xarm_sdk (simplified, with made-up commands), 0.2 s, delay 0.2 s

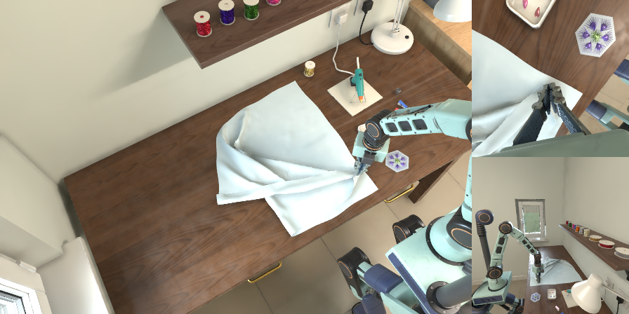R 372 54 32, 0 0 -100, -73 -68 0, 2. Camera 7 666 1285, 44 -19 -88, -49 -87 -5
arm.set_servo_cartesian([371.6, 53.8, 32.2, 180.0, 0.0, -46.9])
arm.set_gripper_position(12)

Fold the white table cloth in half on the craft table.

arm.set_servo_cartesian([373.1, 55.3, 42.9, 180.0, -0.1, -46.9])
arm.set_gripper_position(217)
